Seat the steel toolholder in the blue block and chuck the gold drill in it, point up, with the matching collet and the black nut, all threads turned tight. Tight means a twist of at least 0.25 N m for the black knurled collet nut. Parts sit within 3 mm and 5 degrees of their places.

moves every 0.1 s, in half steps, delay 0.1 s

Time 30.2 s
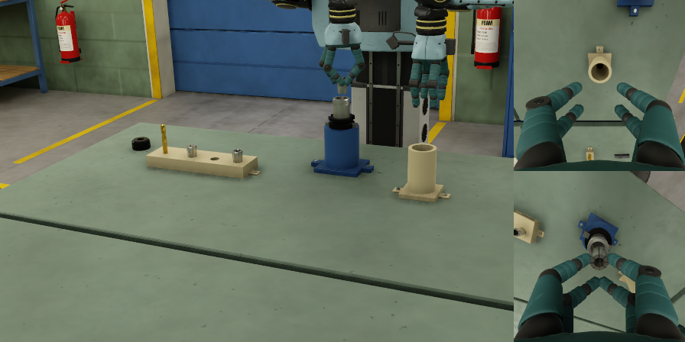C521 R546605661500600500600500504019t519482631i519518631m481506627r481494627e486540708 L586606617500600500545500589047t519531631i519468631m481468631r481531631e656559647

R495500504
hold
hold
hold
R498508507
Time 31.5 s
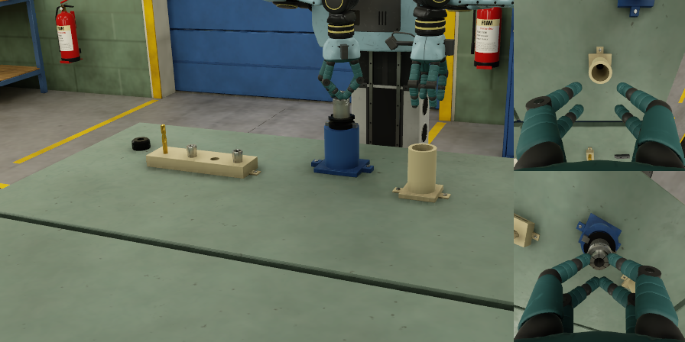C521 R545613662500600500600500504019t519482631i519518631m481506627r481494627e485543708 L585606617500600500545500589047t519531631i519468631m481468631r481531631e655559647

R498502504500502500500t500511496i500482493m500492496r500508496
Rt500504499i500494498m500497499r500503499
Rt500499500i500501500m500501500r500499500
R500498503t500497500i500503500m500503500r500497500
R500480503t500496500i500505500m500505500r500495500
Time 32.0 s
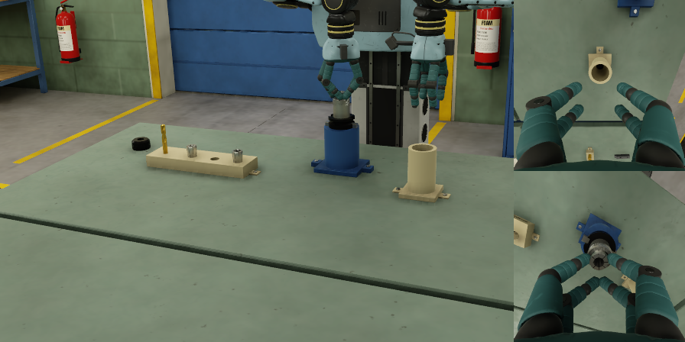C521 R545613662500600500600500503021t519481631i519518631m481506628r481494628e485543708 L585606617500600500545500589047t519531631i519468631m481468631r481531631e655559647

R495458504t500492500i500508500m500513502r500487502
R479438509t500495500i500506500m500514503r500486503
R457430513t500498500i500503500m500513503r500487503
R422444520
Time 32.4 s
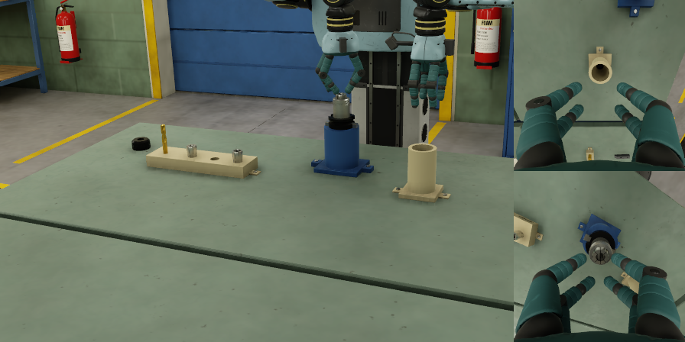C521 R544608662500600500600500503035t519474631i519525631m481517629r481483629e485541709 L585606617500600500545500589047t519531631i519468631m481468631r481531631e655559647

R390468524m500505501r500495501 L498498504
R372496530
R365514531
R366528532
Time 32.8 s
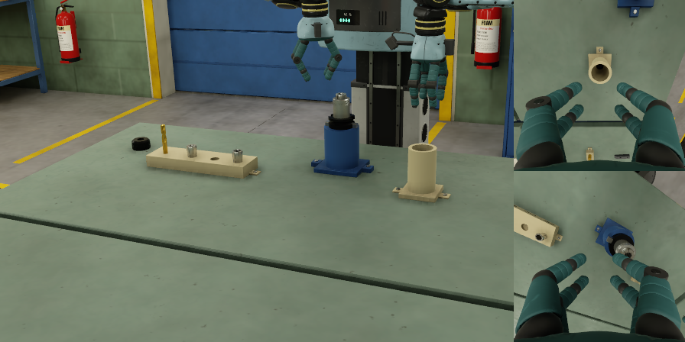C521 R531601665500600500600500503035t519475631i519526631m481524631r481476631e473539719 L585606617500600500545500589047t519531631i519468631m481468631r481531631e655559647

R368536531
R368540531
R365540531e453528577
R365540531e460526576
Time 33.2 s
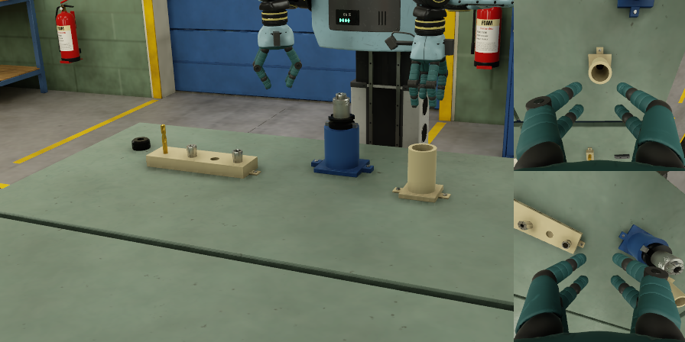C521 R508605669501600500600499503035t519475631i519526631m481525631r481475631e461544733 L585606617500600500545500589047t519531631i519468631m481468631r481531631e655559647

R366540532e468526570
R368542531
R368542531
R368542531
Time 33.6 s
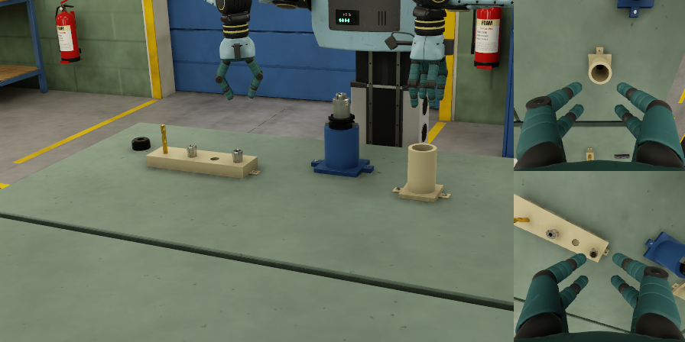C521 R482613675501600500600499503035t519475631i519526631m481525631r481475631e455549746 L585606617500600500545500589047t519531631i519468631m481468631r481531631e655559647

R365540531500500503500
R365540531
R366540530
R374540529
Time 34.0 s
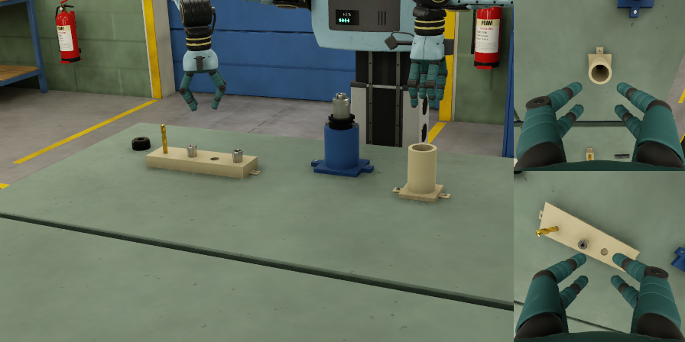C521 R460620680501600500600499503035t519475631i519526631m481525631r481475631e452554755 L585606617500600500545500589047t519531631i519468631m481468631r481531631e655559647

R382536527e498512507
R404530523
R428520518500498503500
R459512512
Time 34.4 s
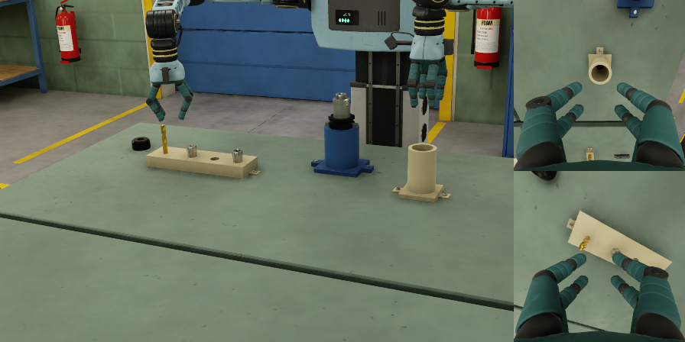C521 R440626684501600500600499503035t519475631i519526631m481525631r481475631e452557758 L585606617500600500545500589047t519531631i519468631m481468631r481531631e655559647

hold
hold
hold
R501498502
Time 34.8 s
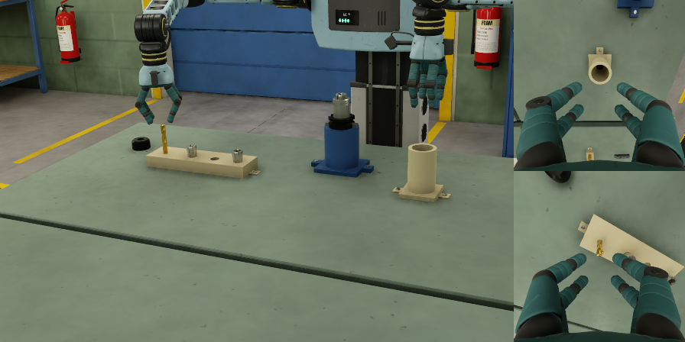C521 R434628685500600500600500504035t519475631i519526631m481525631r481475631e452557759 L585606617500600500545500589047t519531631i519468631m481468631r481531631e655559647

hold
hold
hold
R503498500
R504498499
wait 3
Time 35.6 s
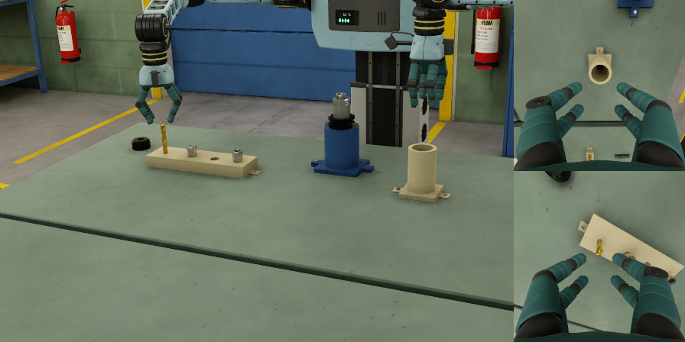C521 R434628685500600500600500504035t519475631i519526631m481525631r481475631e452557758 L585606617500600500545500589047t519531631i519468631m481468631r481531631e655559647

R502518503t500505500i500495500m500495500r500505500
R502536503
R502558503i500495500
R501568502t500503499i500494499m500494499r500506499
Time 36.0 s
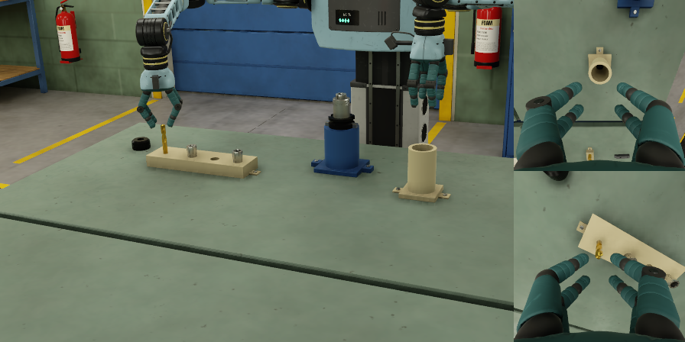C521 R435632685500600500600500504027t519479631i519522631m481521631r481479631e452558758 L585606617500600500545500589047t519531631i519468631m481468631r481531631e655559647

R501566502t500500501i500499500m500499500r500501500
R501552502t500500501
R501532502
hold
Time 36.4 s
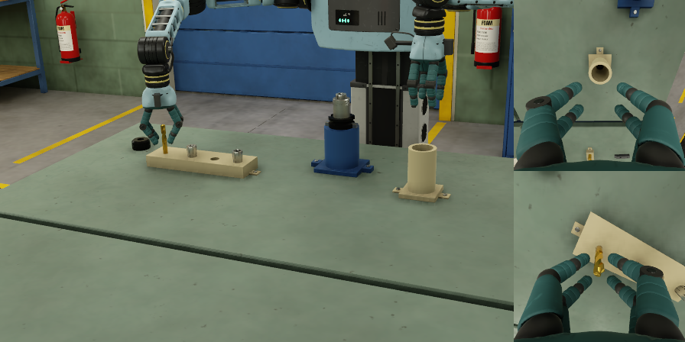C521 R435642685500600500600500504024t519480632i519520631m481519631r481481631e452562756 L585606617500600500545500589047t519531631i519468631m481468631r481531631e655559647

Rt500500499
R502498503
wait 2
R501498502500502500500t500504500i500495500m500496500r500504500
R503498500500504500500
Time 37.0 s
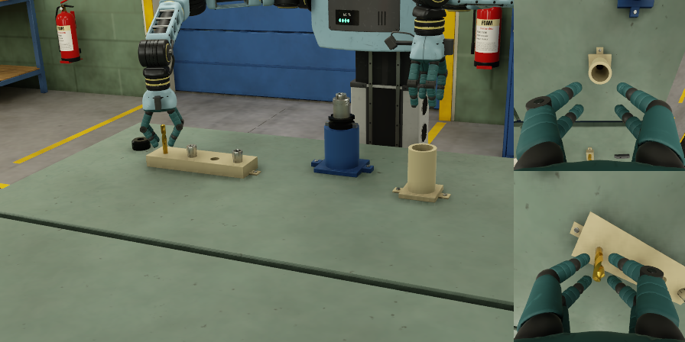C521 R435643685500600500600500504024t519480631i519520631m481520631r481481631e452562756 L585606617500600500545500589047t519531631i519468631m481468631r481531631e655559647

Rt500504500m500496500r500505500
Rt500504500i500495500m500496500r500504500
R501498502t500504500i500495500m500496500r500504500
Rt500504500m500496500r500504500
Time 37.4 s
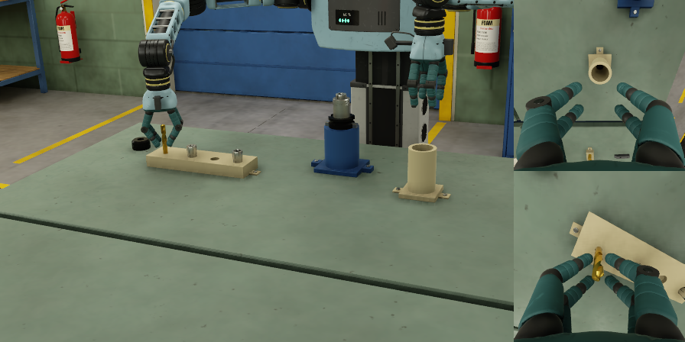C521 R435643685500600500600500502015t519484631i519515631m481515631r481485631e452562755 L585606617500600500545500589047t519531631i519468631m481468631r481531631e655559647

Rt500504500i500496500m500496500r500504500
R501496502t500502500i500496499m500497499r500503499
R501480502t500506497i500489495m500490496r500509496
R503458500t500511495i500482491m500485492r500515492
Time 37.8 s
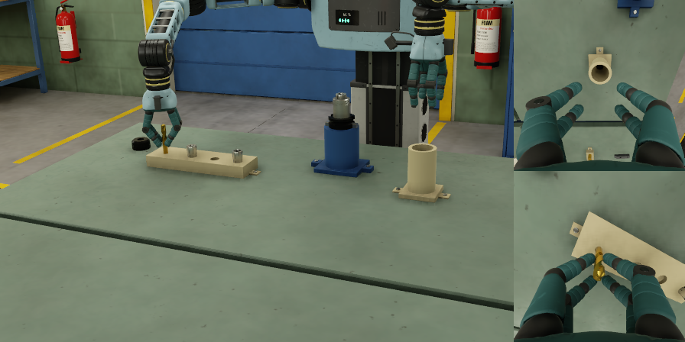C521 R435643685500600500600500502009t519487631i519512631m481511631r481489631e452562755 L585606617500600500545500589047t519531631i519468631m481468631r481531631e655559647

R514432499t500511494i500481490m500485492r500515492
R532416496t500512495i500481491m500487494r500513494
R561416488e502466506
R589424482
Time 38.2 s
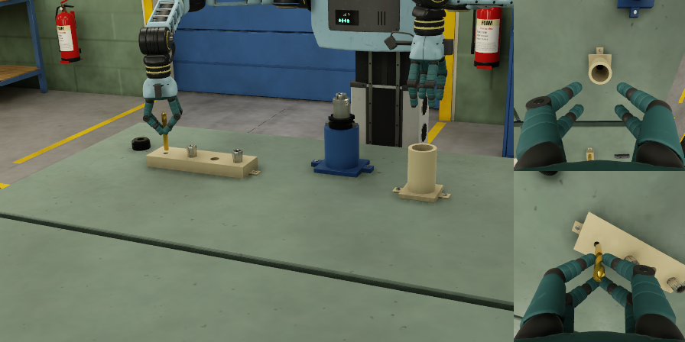C521 R437634684500600500600500502006t519489630i519511630m481506628r481494628e452560758 L585606617500600500545500589047t519531631i519468631m481468631r481531631e655559647

R611436477
R623446476
R627452475
R627456475500498500500
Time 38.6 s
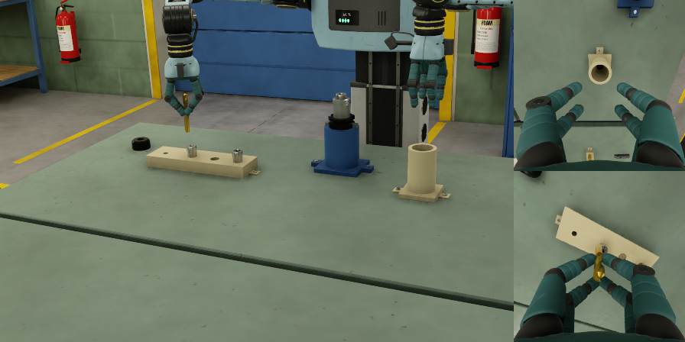C521 R453622681499600500600501502006t519489630i519511631m481505629r481494629e452555757 L585606617500600500545500589047t519531631i519468631m481468631r481531631e655559647

R627456475
R629456474e518470441
R629456474e521468439
R629456474e528466431
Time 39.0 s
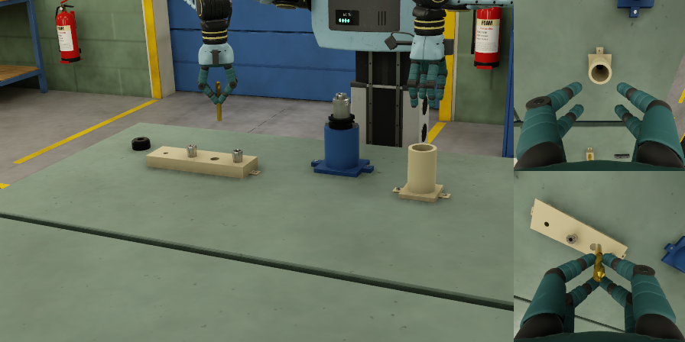C521 R475615676499600500600501503006t519489630i519511631m481505629r481494629e454551750 L585606617500600500545500589047t519531631i519468631m481468631r481531631e655559647

R630456476e532470427
R630456476e538468425
R627456475e545466425
R627458475
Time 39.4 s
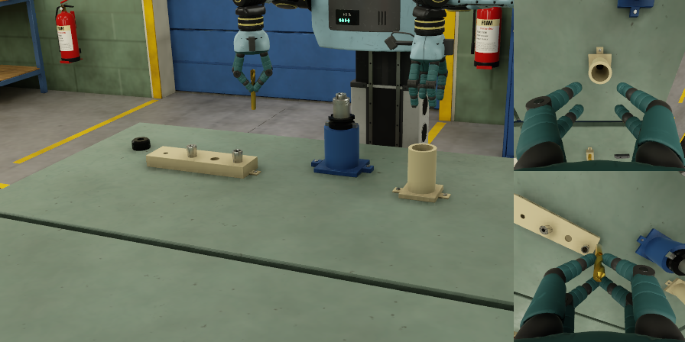C521 R496607671499600500600501503006t519489630i519511631m481505629r481494629e459545738 L585606617500600500545500589047t519531631i519468631m481468631r481531631e655559647

R629458474
R629456474
R630456476
R629458477
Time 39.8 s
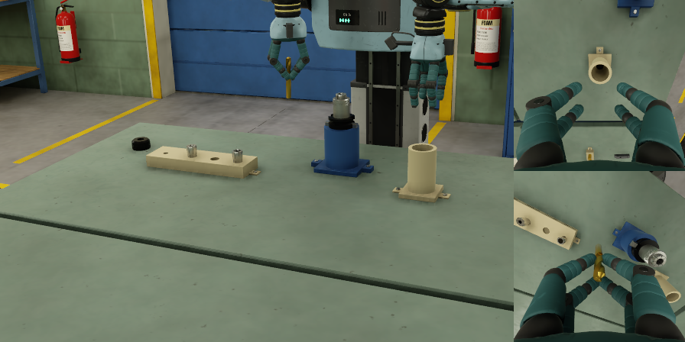C521 R515601667498600500600502503006t519489630i519511631m481505629r481494629e469539725 L585606617500600500545500589047t519531631i519468631m481468631r481531631e655559647

R621464477500498497500
R608474480
R583494487
R554510491
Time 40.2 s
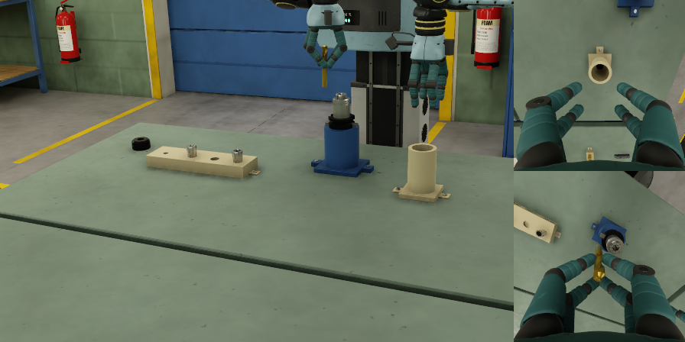C521 R538594662499600501600501504006t519489630i519511631m481505629r481494629e482535713 L585606617500600500545500589047t519531631i519468631m481468631r481531631e655559647

R528514496
hold
R502504503
hold
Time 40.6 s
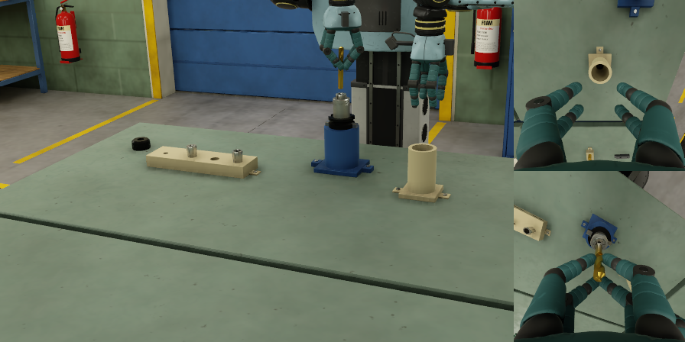C521 R545595661499600501600501504006t519489630i519511631m481505629r481494629e487536710 L585606617500600500545500589047t519531631i519468631m481468631r481531631e655559647

hold
hold
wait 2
R496498505
hold
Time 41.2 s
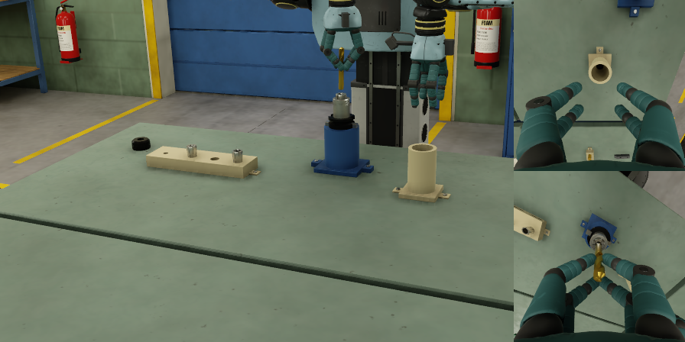C521 R546596661500600500600500504006t519489630i519511631m481505629r481494629e487536710 L585606617500600500545500589047t519531631i519468631m481468631r481531631e655559647

hold
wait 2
R500504503
R501510502
R501516502
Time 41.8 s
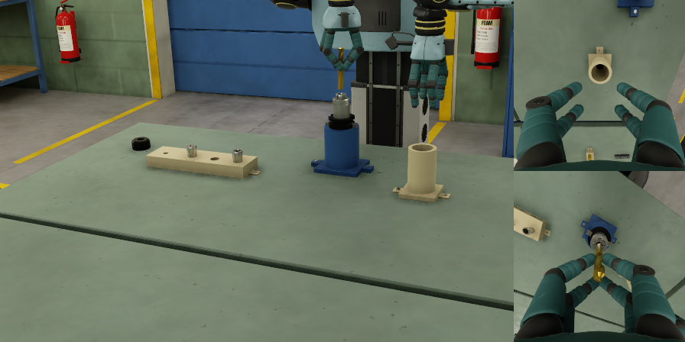C521 R545596661500600500600500504006t519489630i519511631m481505629r481494629e487536710 L585606617500600500545500589047t519531631i519468631m481468631r481531631e655559647

R500516503
R500516503
R500514503
hold
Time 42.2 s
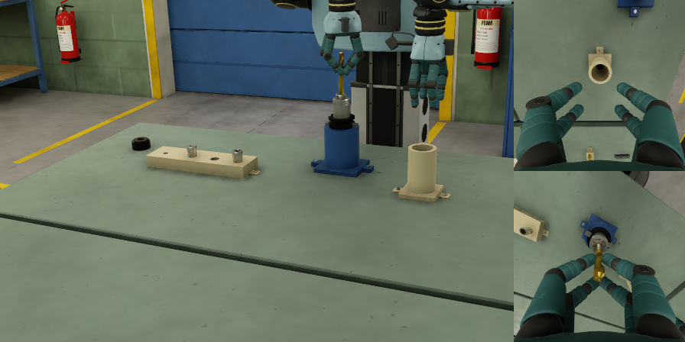C521 R545599661500600500600500504006t519489630i519511631m481505629r481494629e487537709 L585606617500600500545500589047t519531631i519468631m481468631r481531631e655559647

hold
hold
hold
R498510504
R498520504
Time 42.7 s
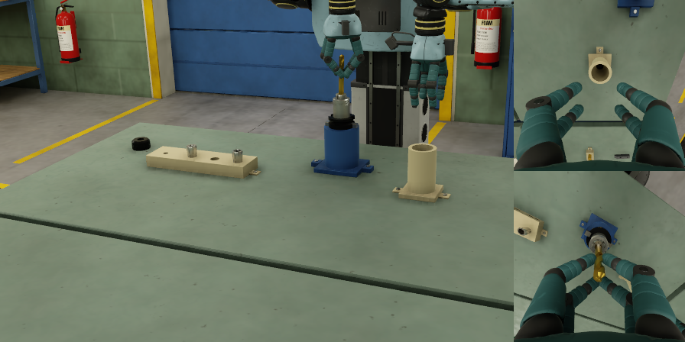C521 R546600661500600500600500504006t519489630i519511631m481505629r481494629e487538709 L585606617500600500545500589047t519531631i519468631m481468631r481531631e655559647

R498530504
R498532501
R500530503
R500524503
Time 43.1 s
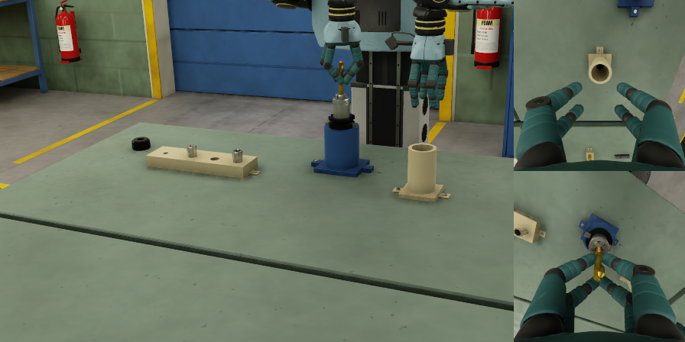C521 R545604661500600500600500504006t519489630i519511631m481505629r481494629e487539709 L585606617500600500545500589047t519531631i519468631m481468631r481531631e655559647

hold
hold
R500502503
hold
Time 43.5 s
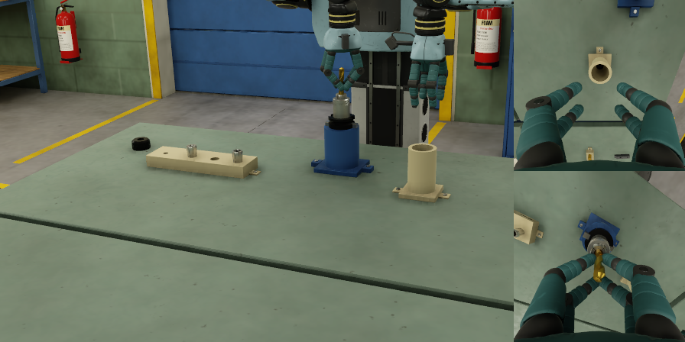C521 R545607661500600500600500504006t519489630i519511631m481505629r481494629e486541708 L585606617500600500545500589047t519531631i519468631m481468631r481531631e655559647

hold
R500502503500502500500t500506498i500490496m500494497r500506497
Rt500500501i500501500m500499500r500499500
Rt500498500i500502500m500502500r500498500
R498498501499502498500t500496500i500504500m500504500r500496500
R500478503t500489500i500511500m500513501r500488501
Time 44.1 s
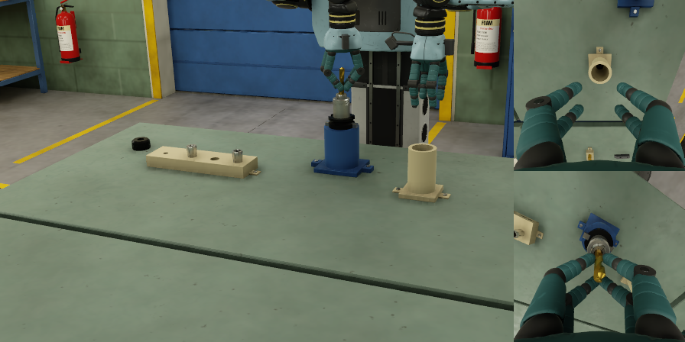C521 R546608661499600501600500503009t519487631i519512631m481507629r481492629e487541708 L585606617500600500545500589047t519531631i519468631m481468631r481531631e655559647

R498454504499500498500t500476500i500523500m500525502r500475502
R496424505498490501500t500481500i500520500m500524502r500477502
R492406506498478501500t500489500i500513500r500483501
R472414516500462500500m500509500
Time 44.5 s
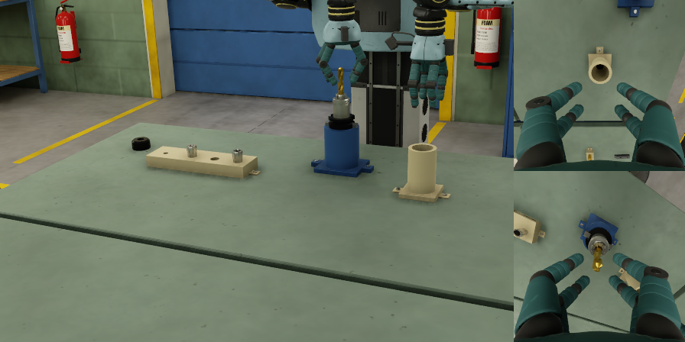C521 R545601661500600500600500504046t519468631i519530631m481526631r481474631e486538709 L585606617500600500545500589047t519531631i519468631m481468631r481531631e655559647

R446436529500448500500
R415474543501440502500
R393506555501436502500
R381532561501434502500r500499500
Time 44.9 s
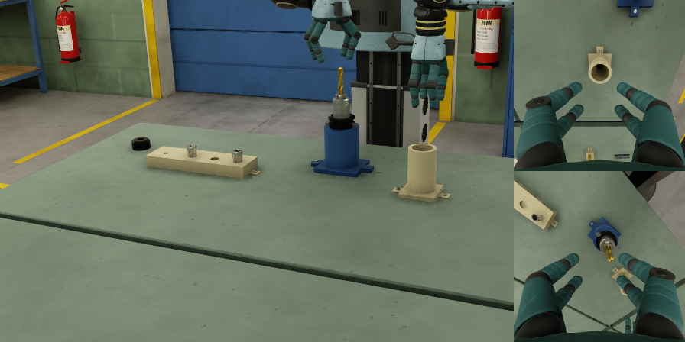C521 R540590663500600499597500526053t519465631i519534631m481534631r481466631e480535715 L585606617500600500545500589047t519531631i519468631m481468631r481531631e655559647

R376546562501434502500
R379552563501434502500
R379554563501434502500e427544602
R379554563501434502500
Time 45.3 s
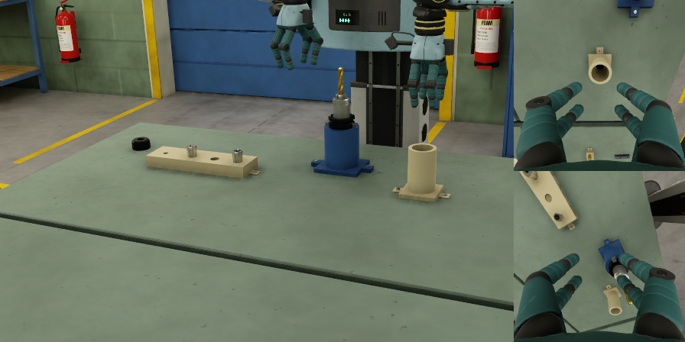C521 R517596674500600499577500564054t519465631i519534631m481535631r481465631e464542729 L585606617500600500545500589047t519531631i519468631m481468631r481531631e655559647

R379556563501436502500
R379556563501436502500
R379556563501436502500
R379556563501434502500
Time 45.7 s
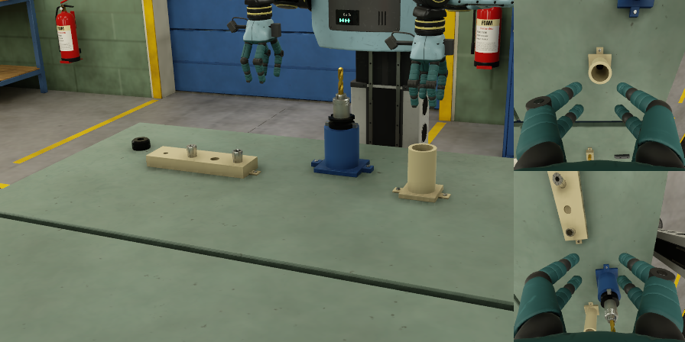C521 R497605684500600499547500588054t519465631i519534631m481535631r481465631e454550748 L585606617500600500545500589047t519531631i519468631m481468631r481531631e655559647

R381556561501434502500
R381556561501434502500
R378556561500434503500
R379556563500434503500
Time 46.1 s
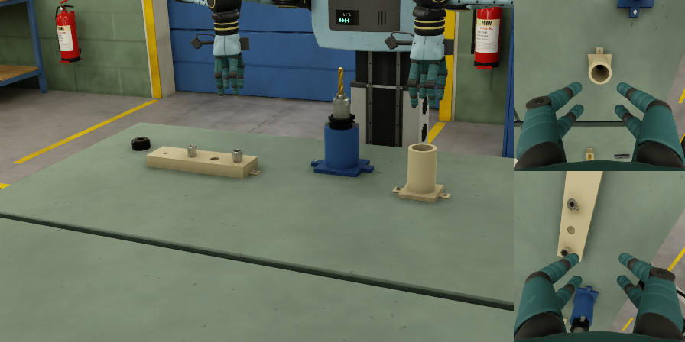C521 R476614694501600500510500600054t519465631i519534631m481535631r481465631e451558767 L585606617500600500545500589047t519531631i519468631m481468631r481531631e655559647

R379556563501436504500
R379554563501436504500
R379554563501434502500
R379554563501434502500
